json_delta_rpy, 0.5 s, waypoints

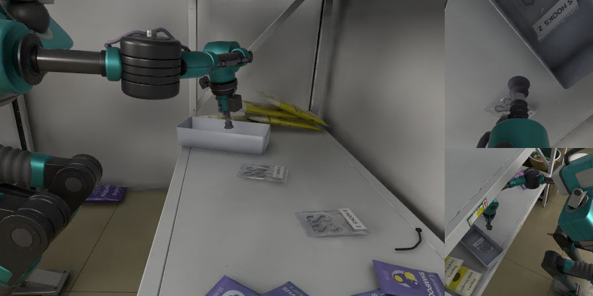R 585 132 513, 15 13 -98, 66 73 20, 40. Camera 550 -666 759, 2 93 -36, 100 -1 3

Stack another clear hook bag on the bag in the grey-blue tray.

{"arm": {"position": {"x": 55.0, "y": -125.7, "z": -28.6}, "rotation": {"roll": -1.5, "pitch": 1.1, "yaw": 0.1}}}
